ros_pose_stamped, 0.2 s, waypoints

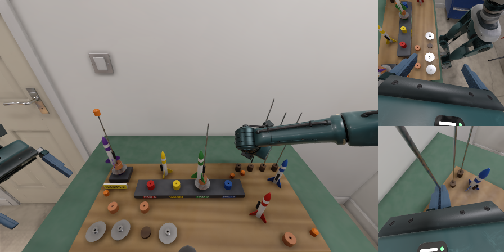R 563 -274 141, 50 -49 -71, -70 -71 0, 2. L 310 322 258, -19 -68 -70, -96 26 1, 110. Base. Head 0 35. Camera 117 -1 575, 82 -1 -57, -1 -100 0
right_pose: {position: {x: 0.5633, y: -0.2738, z: 0.1406}, orientation: {x: 0.855, y: -0.351, z: 0.354, w: 0.144}}
right_gripper: {position: 0.0023}
left_pose: {position: {x: 0.3095, y: 0.3215, z: 0.2583}, orientation: {x: 0.561, y: -0.733, z: 0.231, w: 0.308}}
left_gripper: {position: 0.1100}
base: {forward: 0.0000, left: 0.0000, turn_left: 0.000}
head: {pan: -0.008, tilt: 0.611}

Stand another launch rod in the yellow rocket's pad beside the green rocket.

right_pose: {position: {x: 0.5068, y: -0.2177, z: 0.1532}, orientation: {x: 0.879, y: -0.287, z: 0.364, w: 0.117}}
right_gripper: {position: 0.0000}
left_pose: {position: {x: 0.3096, y: 0.3215, z: 0.2583}, orientation: {x: 0.561, y: -0.735, z: 0.230, w: 0.304}}
base: {forward: 0.0003, left: -0.0003, turn_left: 0.000}
head: {pan: -0.015, tilt: 0.613}
